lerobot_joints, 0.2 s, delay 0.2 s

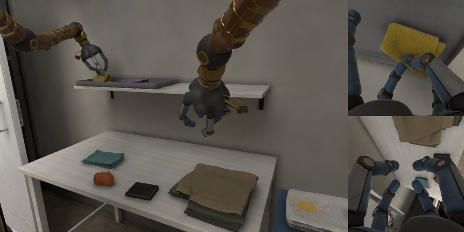R joints 95 87 -136 132 26 -26 -55, 481 -365 329, 54 30 -79, -55 83 -6, 46, tips 0 -33 179, 33 0 179, 0 33 179, -33 0 179. L joints 33 59 -24 52 41 -89 -55, 921 490 459, 35 -25 -90, -64 64 -43, 1, tips 0 3 176, 116 0 177, -7 -18 177, -116 0 177. Torso joints 644. Base. Camera -216 -629 545, 85 45 -25, 46 -89 -3
{"right_j1.pos": 95.0, "right_j2.pos": 87.2, "right_j3.pos": -135.8, "right_j4.pos": 132.2, "right_j5.pos": 25.7, "right_j6.pos": -26.0, "right_j7.pos": -55.0, "right_grip.pos": 23, "right_thumb_x.pos": 0.0, "right_thumb_y.pos": -32.8, "right_thumb_z.pos": 178.6, "right_index_x.pos": 32.5, "right_index_y.pos": -0.2, "right_index_z.pos": 178.7, "right_middle_x.pos": -0.2, "right_middle_y.pos": 32.6, "right_middle_z.pos": 178.7, "right_ring_x.pos": -32.9, "right_ring_y.pos": -0.2, "right_ring_z.pos": 178.7, "left_j1.pos": 33.5, "left_j2.pos": 58.9, "left_j3.pos": -23.9, "left_j4.pos": 51.6, "left_j5.pos": 40.7, "left_j6.pos": -89.5, "left_j7.pos": -55.1, "left_grip.pos": 1, "left_thumb_x.pos": 0.0, "left_thumb_y.pos": 2.9, "left_thumb_z.pos": 175.7, "left_index_x.pos": 115.7, "left_index_y.pos": 0.3, "left_index_z.pos": 176.8, "left_middle_x.pos": -6.6, "left_middle_y.pos": -18.0, "left_middle_z.pos": 176.6, "left_ring_x.pos": -115.9, "left_ring_y.pos": -0.1, "left_ring_z.pos": 177.1, "t1.pos": 644.4, "forward.pos": 0.0, "left.pos": 0.0, "turn_left.pos": 0.0}

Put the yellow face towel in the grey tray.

{"right_j1.pos": 95.0, "right_j2.pos": 87.2, "right_j3.pos": -135.9, "right_j4.pos": 132.2, "right_j5.pos": 25.7, "right_j6.pos": -26.0, "right_j7.pos": -55.0, "right_grip.pos": 23, "right_thumb_x.pos": 0.0, "right_thumb_y.pos": -32.9, "right_thumb_z.pos": 178.6, "right_index_x.pos": 32.4, "right_index_y.pos": -0.5, "right_index_z.pos": 178.4, "right_middle_x.pos": -0.2, "right_middle_y.pos": 33.0, "right_middle_z.pos": 179.0, "right_ring_x.pos": -33.4, "right_ring_y.pos": -0.2, "right_ring_z.pos": 178.9, "left_j1.pos": 34.3, "left_j2.pos": 57.1, "left_j3.pos": -24.6, "left_j4.pos": 54.3, "left_j5.pos": 40.0, "left_j6.pos": -90.6, "left_j7.pos": -55.3, "left_grip.pos": 0, "left_thumb_x.pos": 0.0, "left_thumb_y.pos": -6.4, "left_thumb_z.pos": 169.4, "left_index_x.pos": 115.8, "left_index_y.pos": 0.3, "left_index_z.pos": 176.8, "left_middle_x.pos": -0.1, "left_middle_y.pos": -1.0, "left_middle_z.pos": 166.4, "left_ring_x.pos": -115.9, "left_ring_y.pos": -0.1, "left_ring_z.pos": 177.2, "t1.pos": 644.4, "forward.pos": 0.1, "left.pos": -0.2, "turn_left.pos": 0.0}
